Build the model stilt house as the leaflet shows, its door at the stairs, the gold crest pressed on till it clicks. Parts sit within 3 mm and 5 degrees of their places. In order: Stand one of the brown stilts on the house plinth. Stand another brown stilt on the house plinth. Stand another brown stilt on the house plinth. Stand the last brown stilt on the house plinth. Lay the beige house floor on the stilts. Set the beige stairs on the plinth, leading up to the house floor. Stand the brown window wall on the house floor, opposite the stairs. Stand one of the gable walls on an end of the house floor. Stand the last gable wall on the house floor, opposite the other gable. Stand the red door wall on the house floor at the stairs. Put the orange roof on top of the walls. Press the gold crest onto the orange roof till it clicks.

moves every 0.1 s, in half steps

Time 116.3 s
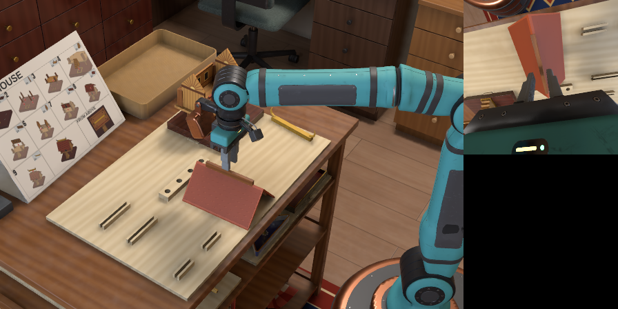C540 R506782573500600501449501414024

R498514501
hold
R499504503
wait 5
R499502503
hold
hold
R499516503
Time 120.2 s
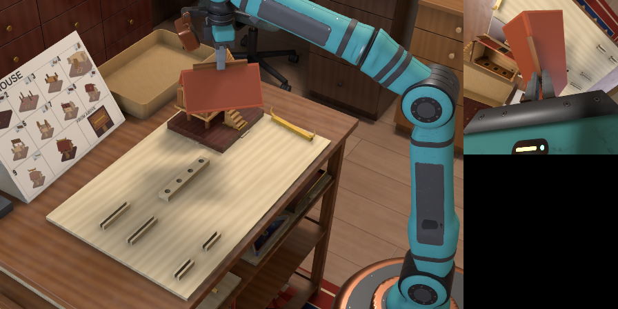C540 R497734618500600499527499404008

R473444648502426500500
R471470651502426501500
R471506647503428499500
R473536641501430498500
R476570620501440498500
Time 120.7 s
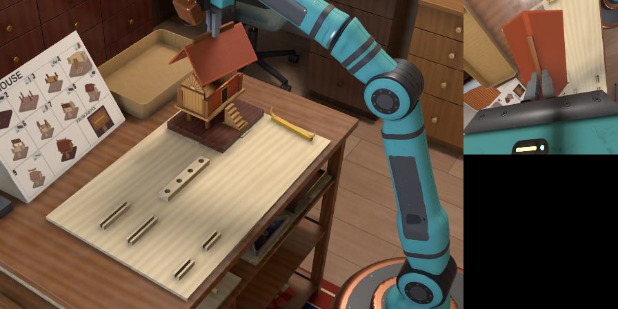C540 R492730645500600500568500427008

R482592595500452500500
R488602562500468500500
R493602536500482500500
R494584516
R497564507
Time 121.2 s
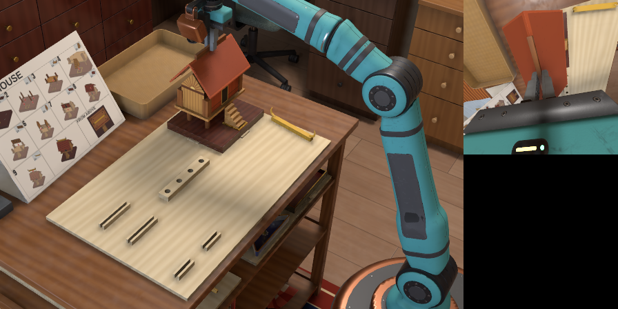C540 R490749659500600500583500445008

R497540502
R498524501
R498512501
R498508501
hold
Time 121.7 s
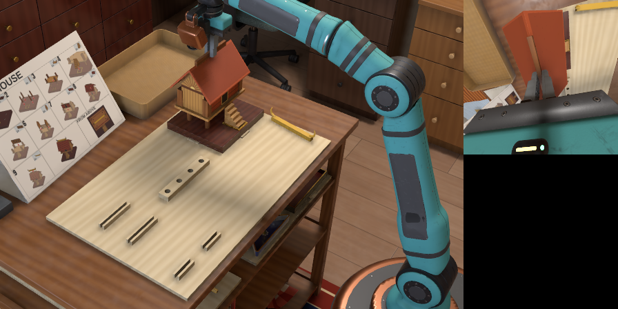C540 R490754659500600500583500445008

hold
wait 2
R497506499
R496510498500498500500
R496512498
R497514499
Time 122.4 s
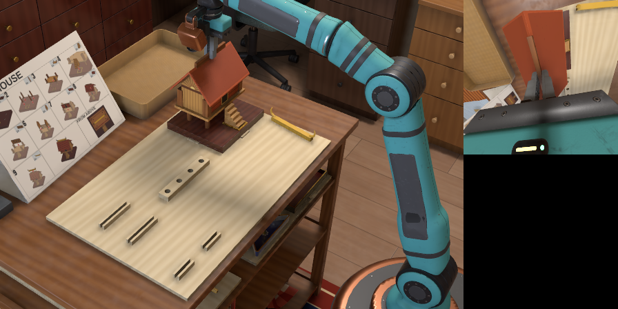C540 R490755658500600500584500446008

R498514501
R498514501
R498514501
R498514501
hold
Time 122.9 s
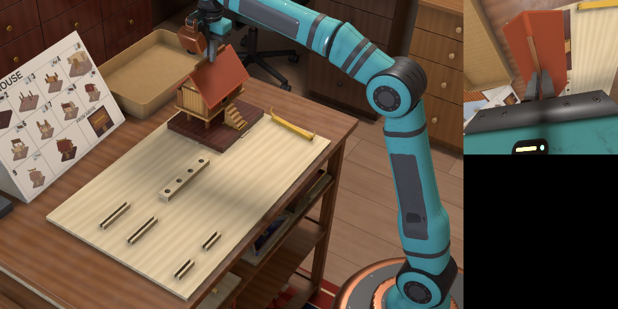C540 R490757658500600500584500446008

hold
hold
R498502501
hold
hold
